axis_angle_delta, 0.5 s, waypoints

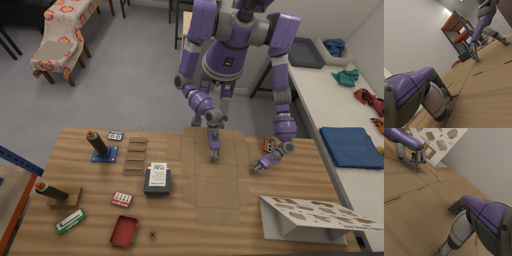R 462 -15 14, 3 1 -100, 96 26 3, 96, tips 14 -13 123, 21 105 124, 2 107 124, -12 107 122. L 551 215 9, 35 -42 -84, -52 65 -55, 0, tips 21 -44 81, 17 -47 124, 6 -43 74, -10 -41 66. Base. Camera 922 -210 937, -54 5 -84, -9 99 12

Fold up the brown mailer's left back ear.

right position: -0.6 -0.2 -1.8; rotation: -0.20 0.97 0.11 2.5; thumb: 0.3 0.2 0.1; index: 0.0 0.0 0.0; middle: 0.4 0.0 0.3; ring: 0.0 0.0 0.0
left position: 0.2 -1.4 2.3; rotation: 0.01 0.94 -0.34 0.7; thumb: 0.0 0.0 0.0; index: -0.1 -0.1 0.1; middle: 0.0 0.0 0.0; ring: 0.0 0.0 0.0
base: 0.0 0.0 0.0
